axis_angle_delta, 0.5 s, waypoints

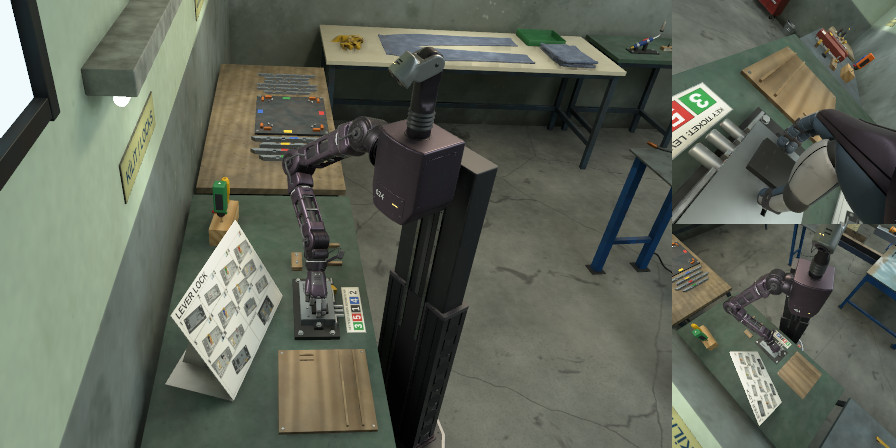R 246 -98 44, 0 -2 -100, 49 87 -1, 50, tips 13 8 104, 20 70 105, 6 70 105, -8 36 48, -18 34 44. Base. Camera 1017 941 1270, -50 -64 -58, -82 57 7

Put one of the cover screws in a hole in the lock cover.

position: 0.1 0.0 1.6; gripper: 4.7; thumb: 0.0 0.1 0.0; index: 0.0 -0.1 0.0; middle: -0.1 -0.1 0.0; ring: 0.0 -0.2 0.7; little: 0.1 -0.1 0.5
base: 0.0 0.0 0.0
